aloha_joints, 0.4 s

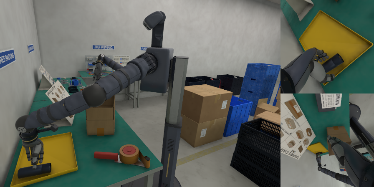R joints 54 21 -18 70 84 -104 145, 621 -112 359, 20 97 -10, -41 -1 -91, 30, tips 56 104 74, 27 144 97, 4 153 102, -18 145 98, -40 121 88. L joints 49 65 -72 52 105 -58 -79, 466 590 66, -17 34 -93, -54 75 38, 61, tips 15 -9 124, 21 -85 126, 4 -85 125, -13 -85 121, -28 -88 109. Torso joints 816. Base. Camera -144 1045 625, 25 -92 -30, -96 -28 5
[0.862, 1.138, -1.258, 0.908, 1.828, -1.015, -1.382, 0.63, 0.015, -0.009, 0.124, 0.021, -0.085, 0.126, 0.004, -0.085, 0.125, -0.013, -0.085, 0.121, -0.028, -0.088, 0.109, 0.941, 0.365, -0.320, 1.227, 1.469, -1.823, 2.538, 0.31, 0.056, 0.104, 0.074, 0.027, 0.144, 0.097, 0.004, 0.153, 0.102, -0.018, 0.145, 0.098, -0.040, 0.121, 0.088, 0.816, 0.000, 0.000, 0.000]

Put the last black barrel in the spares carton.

[0.815, 1.051, -1.238, 0.777, 1.850, -0.982, -1.463, 0.65, 0.015, -0.009, 0.124, 0.021, -0.086, 0.126, 0.004, -0.085, 0.125, -0.013, -0.086, 0.121, -0.028, -0.088, 0.109, 0.941, 0.365, -0.321, 1.226, 1.469, -1.822, 2.537, 0.30, 0.056, 0.104, 0.074, 0.028, 0.143, 0.097, 0.004, 0.153, 0.103, -0.018, 0.145, 0.098, -0.040, 0.124, 0.084, 0.816, 0.000, 0.000, 0.000]
